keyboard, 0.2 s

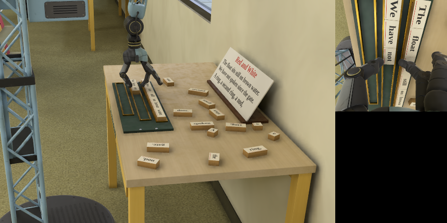R -133 691 2047, 4 100 2, 98 -5 21, 39, tips 0 -32 176, 30 110 168, 0 30 178, -30 109 169. Base. Camera 754, 1 38 93, 100 -2 0

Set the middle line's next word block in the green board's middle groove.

> d24 r8 s32 q7 x1 index 0 8 -7 ring 0 9 -7
